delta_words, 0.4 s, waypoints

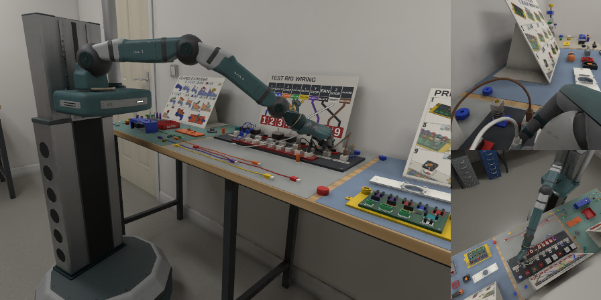R 375 251 966, 50 75 44, 69 -4 -72, 0, tips 16 38 124, 16 58 126, 6 45 63. Base. Camera 297, 1 27 96, 100 -3 0

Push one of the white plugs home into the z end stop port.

R left 2 down 12 away 2 tipleft 1t503531485i506466482m500500500 B500500500
